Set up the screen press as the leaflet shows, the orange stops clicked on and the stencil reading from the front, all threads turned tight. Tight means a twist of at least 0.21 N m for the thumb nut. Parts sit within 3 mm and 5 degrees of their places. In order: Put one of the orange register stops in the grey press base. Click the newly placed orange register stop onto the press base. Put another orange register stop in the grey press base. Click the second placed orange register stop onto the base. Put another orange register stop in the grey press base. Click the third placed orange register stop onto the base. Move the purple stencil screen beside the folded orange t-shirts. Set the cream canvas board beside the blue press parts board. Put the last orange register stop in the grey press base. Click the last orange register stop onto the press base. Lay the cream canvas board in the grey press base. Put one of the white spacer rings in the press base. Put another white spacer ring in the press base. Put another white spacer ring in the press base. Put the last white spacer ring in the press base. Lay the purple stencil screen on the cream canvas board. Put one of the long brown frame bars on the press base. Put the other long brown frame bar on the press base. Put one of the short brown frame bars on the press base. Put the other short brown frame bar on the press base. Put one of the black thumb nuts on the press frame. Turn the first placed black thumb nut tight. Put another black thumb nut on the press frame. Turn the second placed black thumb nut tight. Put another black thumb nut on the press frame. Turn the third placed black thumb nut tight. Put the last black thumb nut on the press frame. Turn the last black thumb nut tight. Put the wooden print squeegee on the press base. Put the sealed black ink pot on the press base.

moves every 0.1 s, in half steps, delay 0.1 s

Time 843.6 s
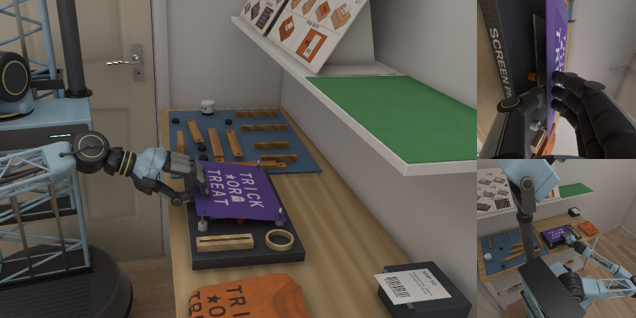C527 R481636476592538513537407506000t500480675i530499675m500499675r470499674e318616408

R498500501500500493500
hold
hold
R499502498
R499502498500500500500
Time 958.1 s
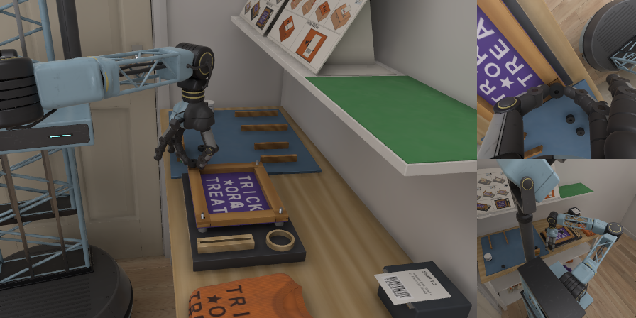C527 R472635511500600499416501554024t500475675i530599675m500523678r470597675e399562422

R501498502499584498500e499476505
R501500502499584498500
R501500502500584500500e499474505
R501498502500584500500e499478505
R503498501502584499500
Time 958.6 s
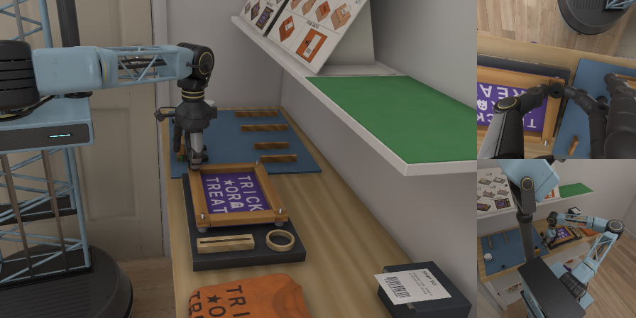C527 R472635511500600498478502598024t500475675i530596676m500522678r470594676e399555424

R503498501501582497500e495472508
R503498501500582500500e500476507
R503498501500584500500
R503498501500584500500e496468509
R503498501499584498500i500499500m500481493e496472509
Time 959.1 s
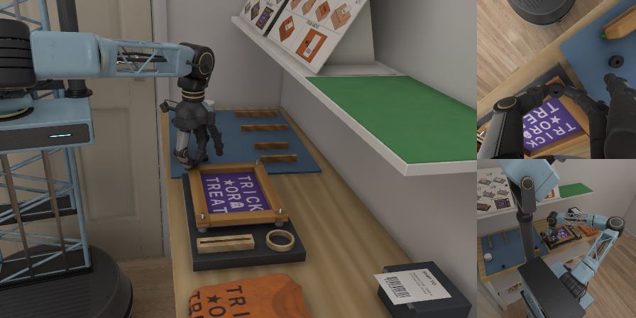C527 R472635512500600498553501585024t500475675i530596676m500522678r470594676e398547426

R503500501500584500500
R503498501500584500500e497468511
R502498499500584500500
R502498499501582497500e493468511
R502498499499582498500e497470514
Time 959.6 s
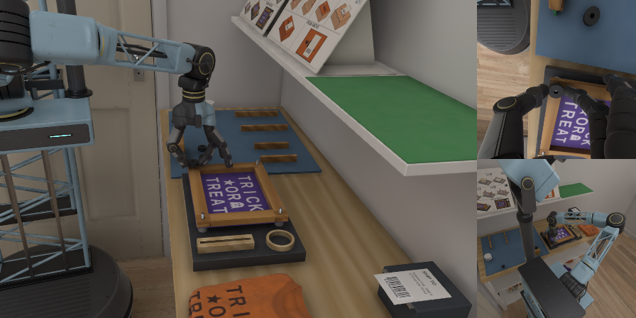C527 R472635512500600498598501522024t500474675i530595676m500522678r470594676e397539429

R502498499500584500500m500483494
R502498499500586500500e496462516
R502498499499588498500e494462517
R502498499499588498500
R500498500499586498500e494460522
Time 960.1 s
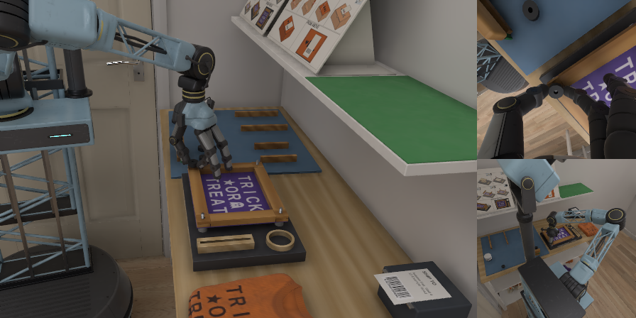C527 R473635512500600498584499445024t500474675i530595676m500522678r470594676e396529434

R500498500502586499500
R499498498502586499500t500512496m500484494e495462524
R500498500500588500500
R500498500500588500500t500511496e499458533
R500498500500590500500m500485494e497460534
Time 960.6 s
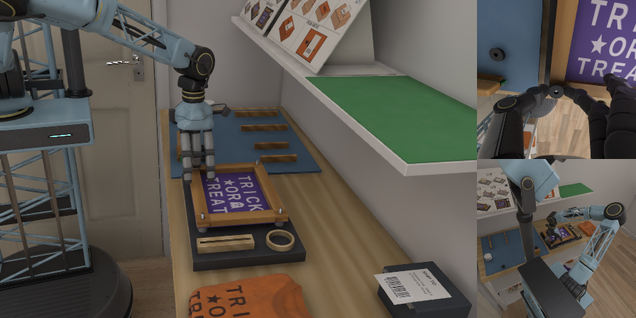C527 R472635511500600499517499401024t500475675i530595676m500522678r470594676e395518441

R500498500500590500500t500506498m500492497e498458536
R500498500499590498500t500500501m500499500e499456538
R500498500499582498500t500499500m500499500
R498498501500550500500t500499500m500499500
Rt500499499m500500499
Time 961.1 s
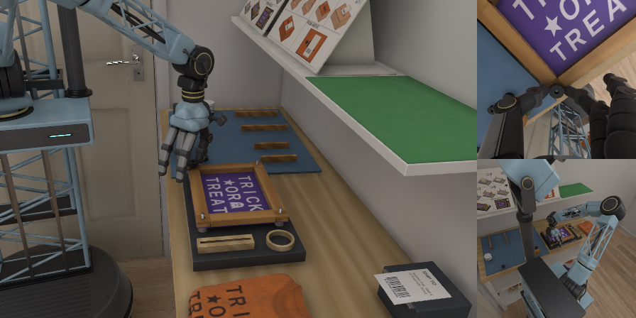C527 R472635511501600499442499418027t500474676i530595676m500524679r470594676e395506451

Rt500498499m500500499
Rt500497500m500502499
R500500500t500497500
R500500500500492500500t500499501m500502500e499510491
R499498498500458500500t500499500i500504498r500504498e497524476
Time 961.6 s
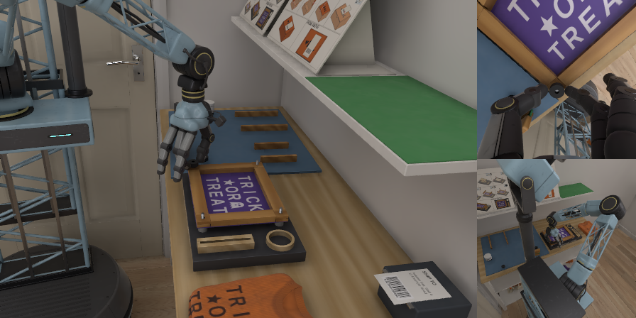C527 R472635512500600499441499419032t500471675i530595676m500526678r470594676e395505452

R499494498500426500500i500516492r500515492e497536464
R499496498500412500500t500499500i500517491r500517491
R500498500500410500500i500516490m500501500r500521487e504546463
R500500500500410500500i500513490r500517488
R500500500500410500500i500513490r500512491e503548466
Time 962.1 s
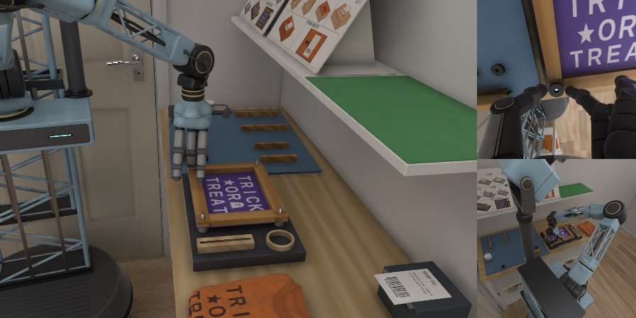C527 R472634512500600499508499400034t500470675i530613667m500528678r470614665e395514443

R500500500500412500500i500510492r500507494
R500500500501414502500e503544470
R500500500501414502500e504544472
R500502500500414500500i500503498r500501499e505544474
R500500500500414500500
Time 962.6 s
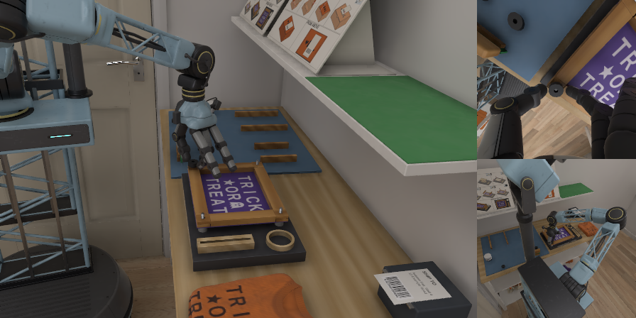C527 R473634511500600499578499438034t500470676i530622660m500528678r470624657e395526435

R498500501500414500500i500502498e505538481
R500500500500414500500i500501499e505542481
R500500500500416500500e503540482
R501498502500416500500
R498500501500416500500e505532488
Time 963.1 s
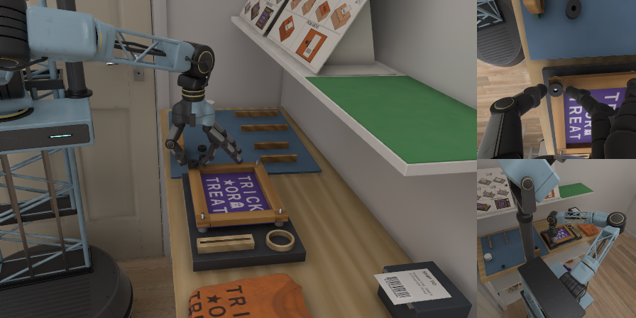C527 R473634512500600499599500514034t500470676i530625657m500528678r470624657e396537430

R500500500500418500500e505538485
R499502498500418500500
R500500500500416500500e507534491
R499498503500416500500
R498500501500418500500e508534493
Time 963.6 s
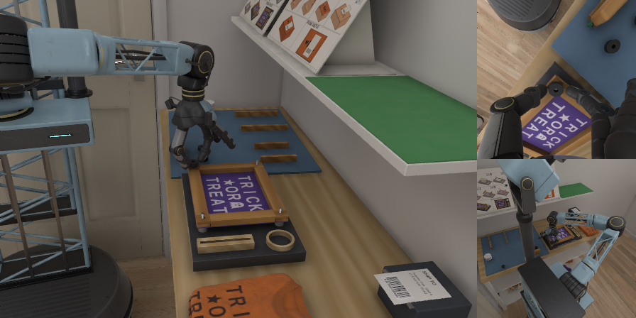C527 R473634512500600499560500580034t500470676i530625657m500528678r470624657e397546426

R498500501498418501500
R500500500500416500500e505530492
R500500500500416500500e505532492
R499500498500418500500
R500500500500418500500e504526495
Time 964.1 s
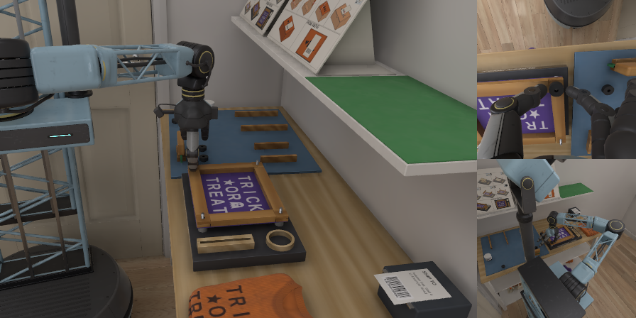C527 R472634511500600499486501599034t500470676i530625657m500528678r470624657e398554424

R498500501500416500500
R500500500500416500500e504528495
R500500500500416500500
R500500500500418500500e505526497
R500500500500418500500e505526497
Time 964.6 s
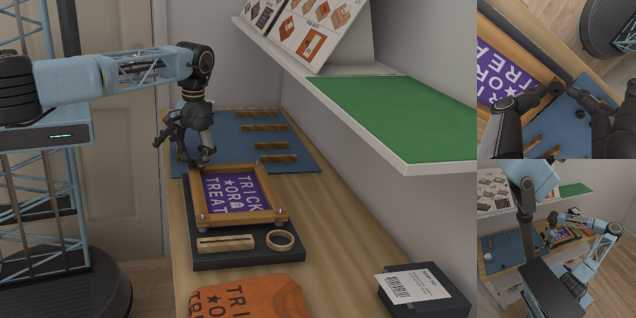C527 R472634511500600499420501560034t500470676i530625657m500528678r470624657e399561422

R500500500500416500500e502522496
R497500499500416500500e504522500
R498500501499418498500
R500500500499418498500e504520500
R500502500500416500500t500502500m500497500
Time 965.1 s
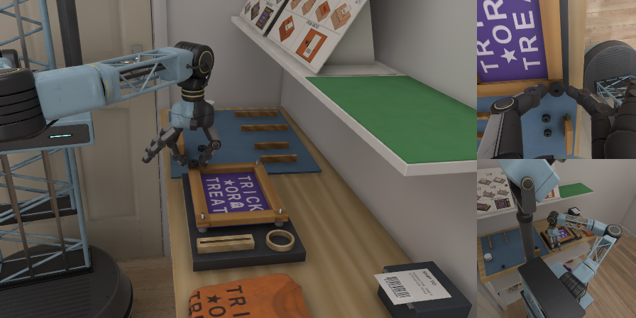C527 R472634511501600499401500486034t500470676i530625657m500528678r470624657e400567421

R500504500501416502500t500504500m500495500e503524498
R500502500500420500500e504522500
R500502500500446500500t500504500m500496500
R499500498500478500500t500501500
Rt500504499i500497503m500492498r500497503
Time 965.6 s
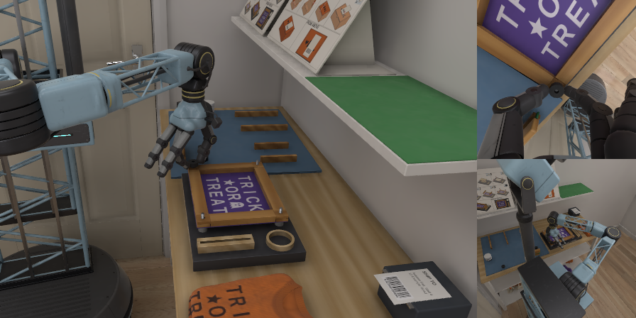C527 R472635511500600499429499430026t500474675i530625657m500524678r470624657e401572421

Rt500509497i500493506m500485495r500493506
R500500500499504498500t500512496m500481493
R501500502499530498500i500492506m500482493r500492506e500496500
R501498502500562500500t500513496i500492506m500481493r500492506
R500498500500578500500t500512496i500492506r500492506e498486501
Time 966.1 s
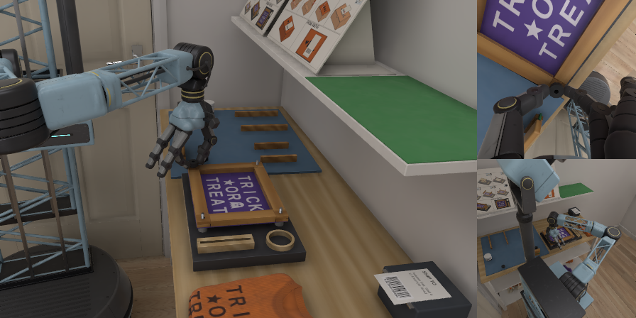C527 R472635511501600499419500441023t500476675i530617664m500522678r470616664e400572421

R500498500500584500500t500511496i500492505m500482493r500492505
R500498500500584500500t500510497i500492505m500482494r500492505e499484503
R500498500500584500500i500492505m500483494r500492505
R500500500500584500500t500509497i500492505r500492505e496480500
R501498502500584500500i500492504m500484494r500492504e496478500
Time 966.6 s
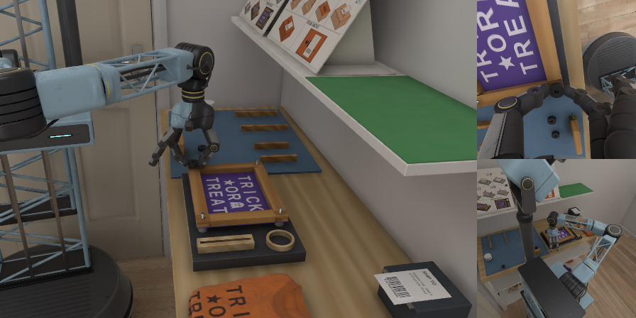C527 R472635511500600499401500515023t500476675i530605672m500522678r470604672e400567422

R501498502500584500500r500495502e500480504
R500500500499584498500m500485495r500497501
R501500502499582498500t500508497i500496502r500496501e498476504
R501498502500582500500e497480502
R501498502500584500500i500497501m500486495e497480502
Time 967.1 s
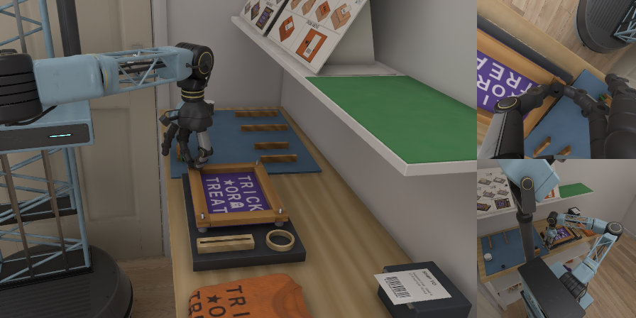C527 R472635512501600498441502580023t500476675i530597676m500522678r470596675e399560423

R501498502500584500500
R501498502500584500500e495474503
R500498500500584500500t500510497m500485495
R502498499500584500500e496474505
R503498501499582498500e496474505
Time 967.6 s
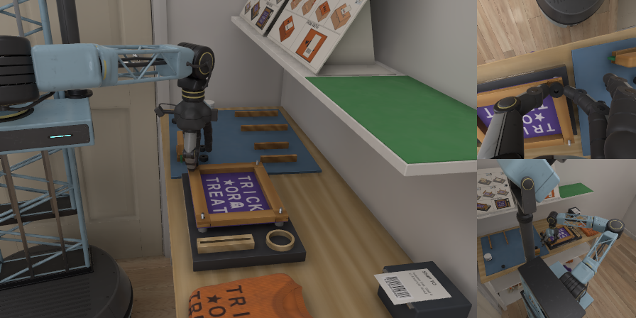C527 R472635512500600498516502599023t500475675i530594676m500522678r470594676e398553424

R502498499499582498500e497474507
R500498500500584500500m500486495
R500500500502584499500t500509497m500487495e497472511
R502498499500584500500e496472509
R502498499500584500500m500488496e497470511
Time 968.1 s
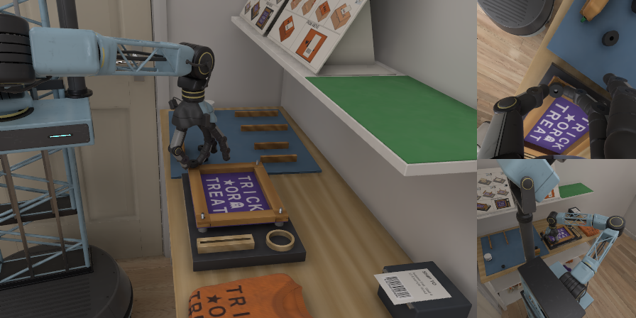C527 R472635512500600499581501559023t500475675i530594676m500521678r470594676e398546426

R500498500500584500500e495466512
R500498500499584498500m500488496e495468512
R500498500499584498500
R500498500500584500500e495464515
R500498500502586499500e495466515
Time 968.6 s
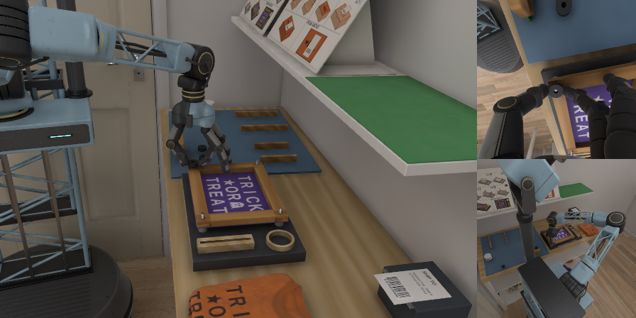C527 R472635512500600498599499484023t500475675i530594676m500521678r470594676e397537430

R500498500502586499500e496464516
R500498500500586500500e496460521
R500498500500586500500e497460523
R500498500499588498500e495460524
R500498500500588500500
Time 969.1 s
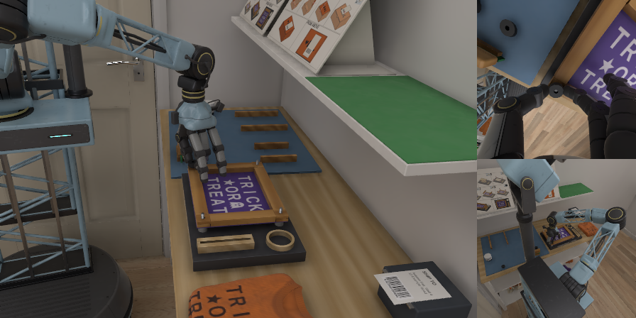C527 R472635511500600499557499418023t500475675i530594676m500521678r470594676e396527435

R500498500500586500500m500489496e497460527
R500498500500586500500t500508497
R498498501500588500500t500507498m500490497e497458530
R500498500499588498500t500503499m500496499e496460533
R500498500499588498500t500499500m500499500
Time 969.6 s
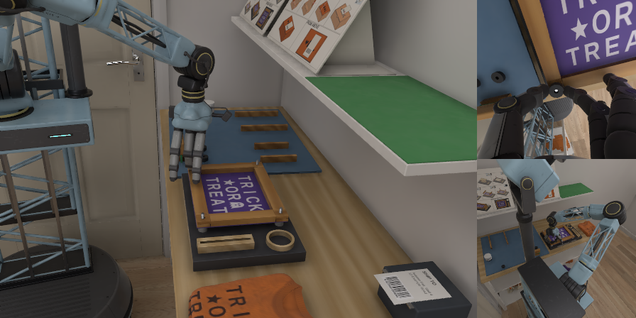C527 R472635511500600499478499402023t500475675i530594676m500522678r470594676e395515443

R498498501500572500500m500501500e498464532
R498498501500538500500t500499500
R499500498t500498500m500500499
R500500500500500500500t500497500i500504498m500502499r500504498
Rt500495500m500504500
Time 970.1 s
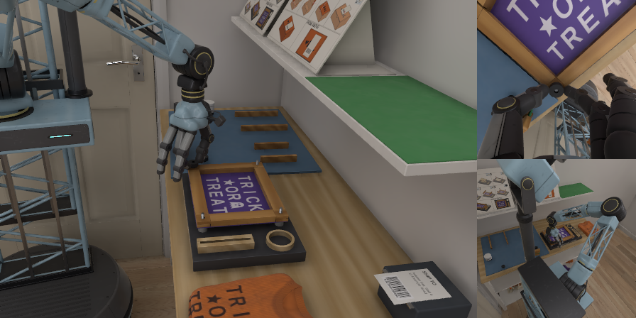C527 R472635511500600498440499420027t500473675i530594676m500524678r470594676e394508449

Rt500497500m500504500
R498498501500482500500t500499500i500511494r500511495
R500498500500448500500i500515491r500514492e501528474
R500498500500420500500i500516490r500519488
R502498499500412500500t500500501i500513491r500517488e503546461
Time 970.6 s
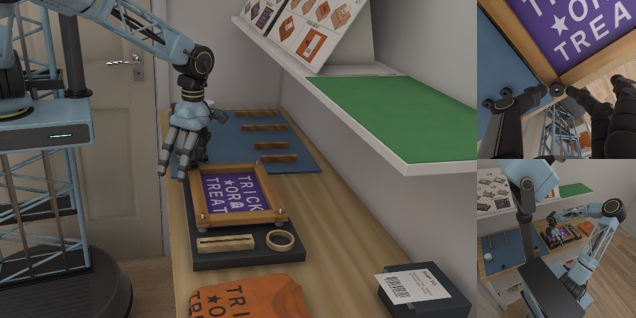C527 R472635511500600499463499407034t500470676i530608669m500528678r470608669e395511447

R501498502500412500500i500510493r500513491
R500500500501414502500i500507495e504546467
R500500500501414502500i500505496r500504497e502546468
R500500500500414500500t500500499i500505496e503544470
R500500500500412500500
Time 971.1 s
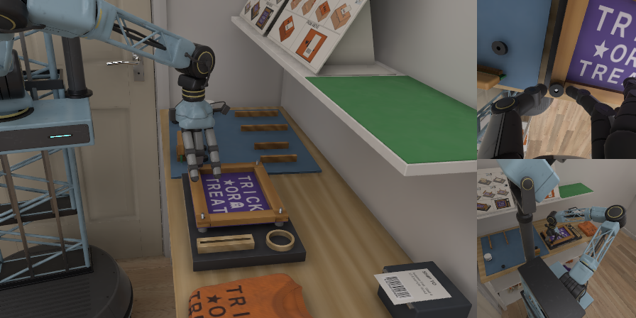C527 R473634512500600499543499410034t500470676i530621660m500528678r470624658e395523438

R500502500500412500500i500503498e503540477
R500500500500414500500e503544477
R500500500500414500500
R500500500500414500500e505540481
R498500501500416500500
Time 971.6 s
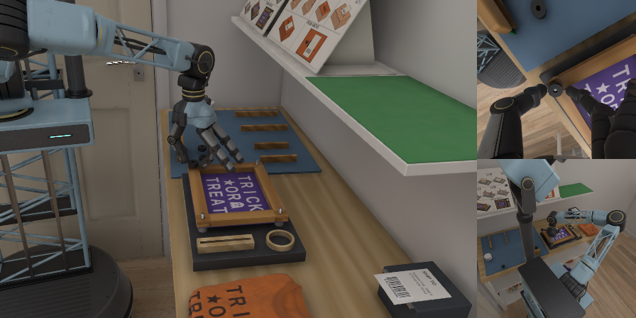C527 R473634512501600499595499470034t500470675i530625657m500528678r470625657e396533431

R500500500500416500500e505536485
R498500501500416500500
R500500500500416500500e505536488
R500500500498418501500e508536490
R499500503498418501500
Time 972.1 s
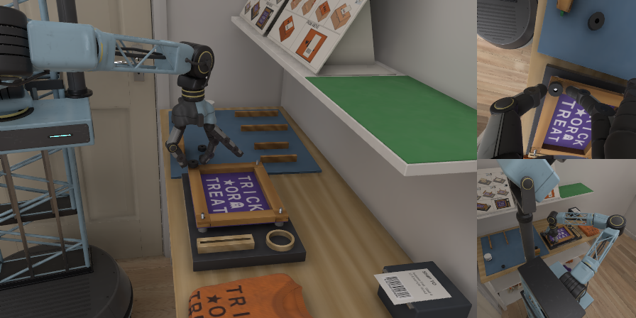C527 R473634512501600499589500547034t500470675i530625657m500528678r470625657e397543427

R501498502500416500500e504530491
R499500498500416500500
R499500498500418500500e504532491
R499498503500418500500
R498500501500416500500e507530496
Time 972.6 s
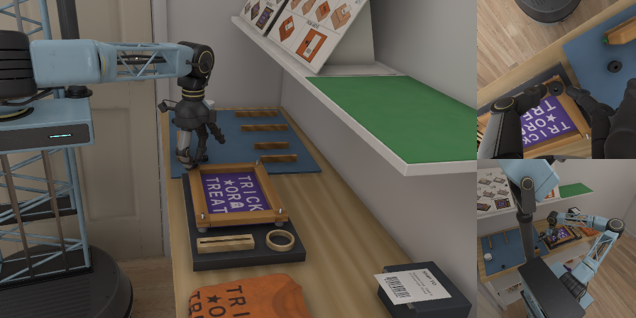C527 R473634512501600499530501595034t500470675i530625657m500528678r470625657e398551424

R499502498498416501500
R500500500500418500500e504528495
R500498500500418500500e504530495
R497500499500416500500
R500500500500416500500e506524499
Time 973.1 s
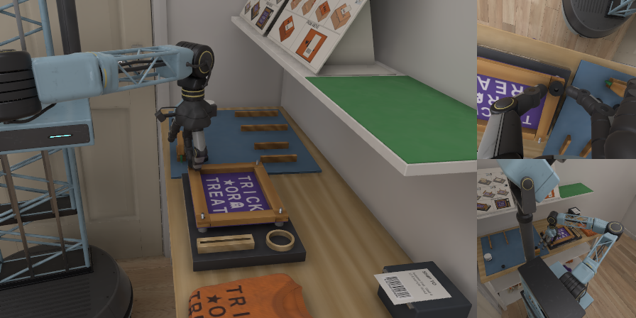C527 R472634512501600499454501589034t500470675i530625657m500528678r470625657e399559423

R500500500500418500500
R500500500500418500500e506526499
R498500501498416501500
R498500501500416500500e503522498
R500500500500418500500e502524496
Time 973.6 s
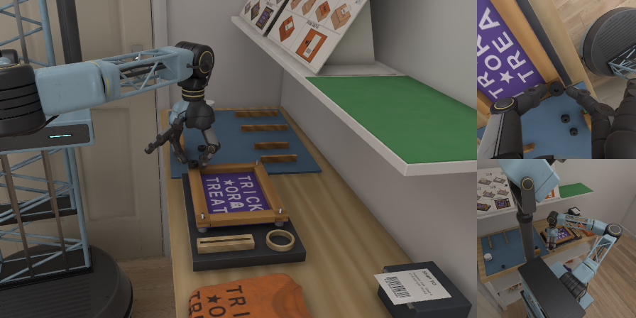C527 R472634512500600499404500530034t500470675i530625657m500528678r470625657e400565422

R499500498500418500500e503524498
R500500500500416500500
R500502500500416500500t500503500m500496500e501518497
R500502500500418500500t500504500m500495500e503524498
R500504500500422500500
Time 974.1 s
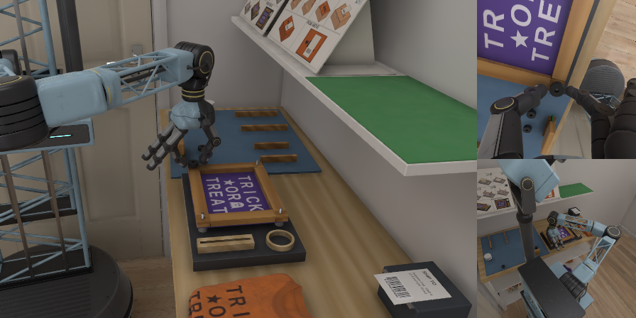C527 R472635511500600499411500454032t500471675i530625657m500526678r470625657e400571421

R500502500500452500500t500504500m500499500e502512499
R500500500499484498500t500501500m500497499
Rt500504499i500497503m500491497r500498502
Rt500508497i500493506m500483494r500494505
R500500500500506500500i500493506m500485495r500491508
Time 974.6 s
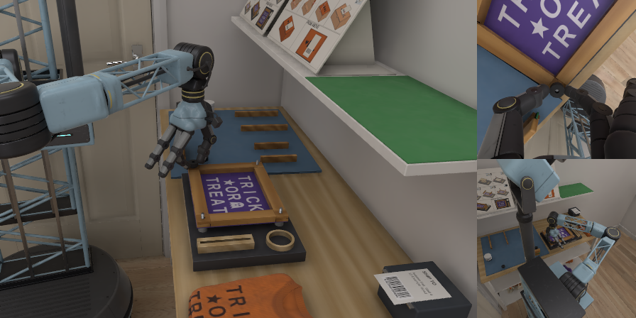C527 R472635511501600499429499430025t500475675i530624658m500524678r470624658e401574421

R500498500500534500500i500492506r500491507
R501498502500566500500t500508497i500492506m500484494r500492506e502486503
R501500502500582500500i500492506m500483494r500492506
R501500502500584500500t500510497i500492505m500481493r500492505e498484501
R501498502500584500500t500509497i500492505r500492505e498486501
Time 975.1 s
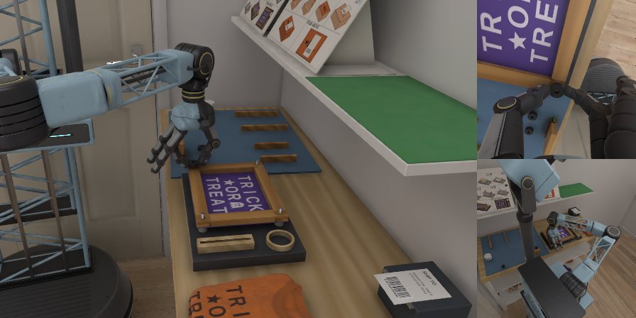C527 R472635511500600498404500471023t500476675i530612667m500523677r470612668e401570421

R501498502500584500500i500492505r500495503
R501498502500584500500i500492505r500494503e499480503
R501498502501584497500r500494503
R501498502501584497500e497482502
R502498503500584500500i500499500r500495502
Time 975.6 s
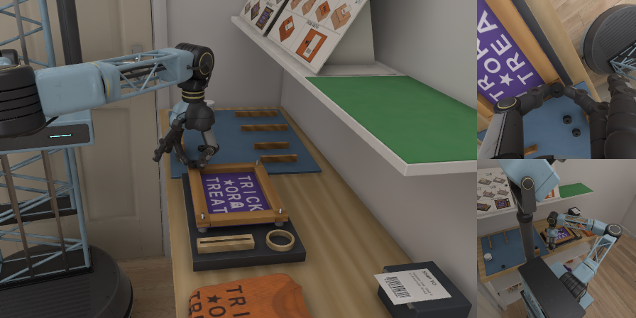C527 R472635511501600499412501547023t500476675i530601674m500523677r470601673e400565422

R504500502500584500500r500495502e500480504
R502498503500584500500e497478502
R504498502502584499500i500497501r500497501e498480504
R504498502500584500500e497476502
R503498501500584500500e499476505
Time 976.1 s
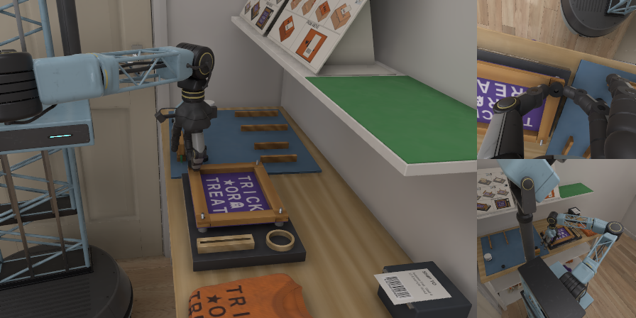C527 R472635512500600499471501596023t500475675i530598675m500522677r470595676e399559423

R504498502499584498500i500497501m500483493e499474505
R503498501499584498500
R503498501502584499500e497474507
R503498501502584499500e497478507
R503498501502584499500
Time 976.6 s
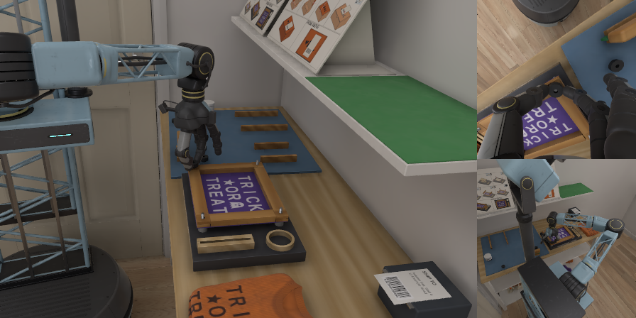C527 R472635512500600499548501588023t500474675i530595676m500521677r470595676e399552424

R503498501500584500500e499472510
R503498501500584500500
R503498501500584500500e496470509
R503498501499584498500t500512496m500485495e496472509
R502498499501584497500
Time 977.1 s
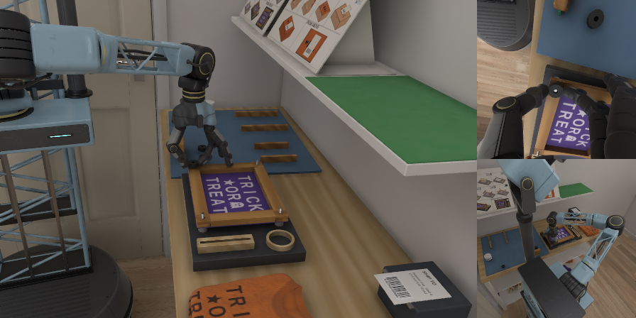C527 R473635512500600498596501528023t500474675i530595676m500520677r470595676e398544427

R500498500502584499500e495468512
R502498499500584500500e497470511
R503500501500584500500
R501498502499584498500e496462516
R501498502501586497500
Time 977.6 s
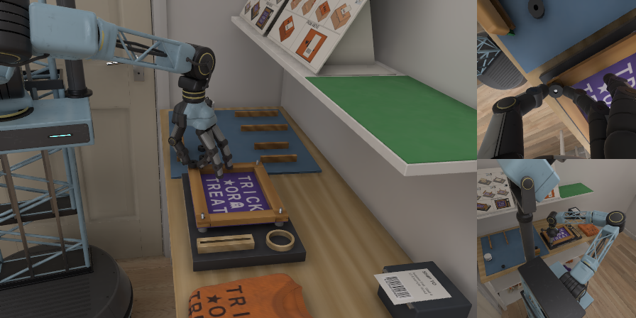C527 R473635511500600498588499452023t500474675i530595676m500521677r470595676e397535431

R501500502502588499500e495464519
R501498502500588500500e498464520
R503498501500586500500
R501498502500586500500e497458527
R501500502499586498500e497462527
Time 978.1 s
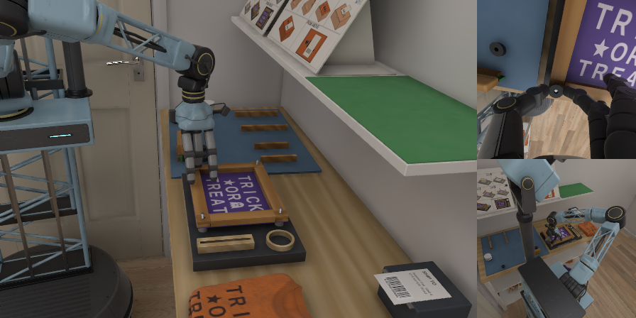C527 R472635511500600499526499403023t500475675i530595676m500521678r470595676e396525436

R501498502499588498500t500509497m500487495
R501498502500588500500t500503499m500495498e498456532
R501500502502588499500t500499500m500499500e500462531
R503500501502570499500m500499500
R501498502500536500500t500498500m500499500
